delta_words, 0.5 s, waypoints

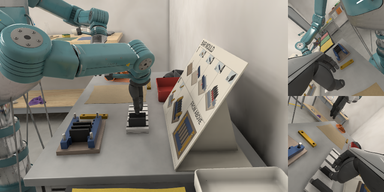R -33 320 772, 0 100 1, 1 -1 100, 13, tips 15 32 125, 21 61 126, 4 61 125. L -190 233 954, 0 100 -1, -10 1 99, 36, tips 15 -21 124, 21 -72 125, 4 -73 125. Base. Camera 383, -1 34 94, 100 3 0

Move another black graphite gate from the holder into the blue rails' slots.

R down 19 tipnear 1 open 6t500497500i500504500m500504500 L right 0 open 1t500500500m500501500
